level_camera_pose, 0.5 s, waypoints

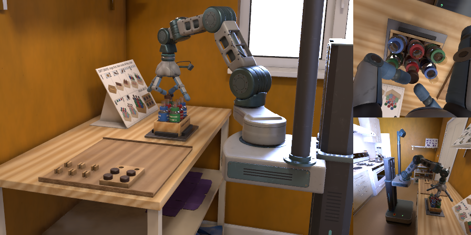R -34 372 1824, 0 100 -1, -73 -1 -68, 15, tips 0 -17 127, 124 0 138, 0 18 128, -124 0 138. Base. Camera 1331, 0 25 97, 100 -1 0
R492593706500600499427499432015t500500500i500500500m500500500r500500500 B500500500

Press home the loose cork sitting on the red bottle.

R492595706500600499427499432012t500501500i501500499m500498500r499500500
